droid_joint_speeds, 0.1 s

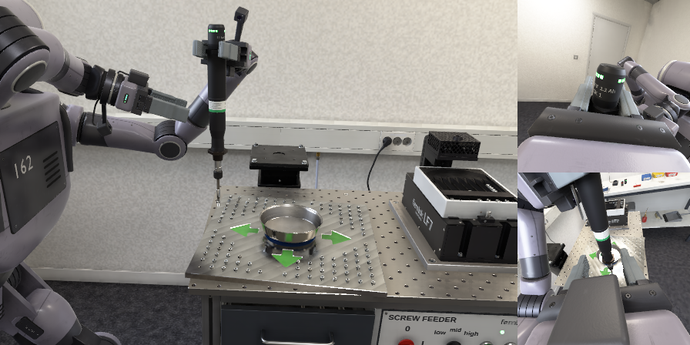R joints 137 0 -95 110 -118 81 -74, 408 92 317, 92 23 -33, 24 -97 0, 60. L joints 74 14 -15 73 126 -80 142, 470 77 439, -23 -95 19, -97 24 0, 41. Torso joints 264. Camera 580 -783 526, -1 93 -36, 100 2 3

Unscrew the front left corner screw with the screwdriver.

[-0.14, -0.05, -0.18, -0.21, -0.16, -0.17, -0.11, 0.40, 0.00, 0.00, 0.00, 0.01, 0.00, 0.01, 0.01, 0.66, 0.000]
